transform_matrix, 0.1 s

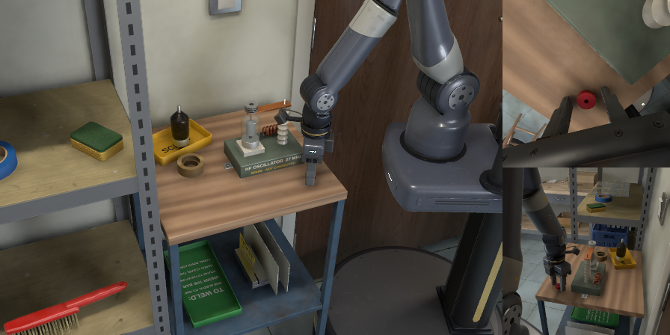R 373 100 15, 0 0 -100, -13 -99 0, 46. Base. Camera 536 1279 954, -1 -79 -62, -100 0 2
matrix: 0.991 -0.135 0.000 0.373 -0.135 -0.991 0.003 0.100 -0.001 -0.003 -1.000 0.015; gripper: 0.046
base: 0.000 0.000 0.000

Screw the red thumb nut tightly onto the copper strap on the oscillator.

matrix: 0.991 -0.135 0.000 0.373 -0.135 -0.991 0.003 0.101 0.000 -0.003 -1.000 0.015; gripper: 0.006
